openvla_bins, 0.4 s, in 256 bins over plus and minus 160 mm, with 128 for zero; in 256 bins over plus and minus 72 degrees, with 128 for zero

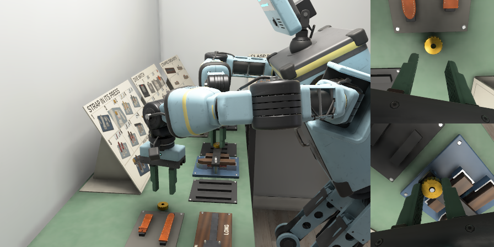R 115 69 1230, 2 95 30, 77 18 -62, 27. L -57 173 939, 2 95 30, -92 -10 37, 39. Base. Camera 500, -2 -95 -30

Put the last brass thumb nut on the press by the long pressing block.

128 130 129 129 207 153 0 125 157 126 128 109 122 91 128 128 128
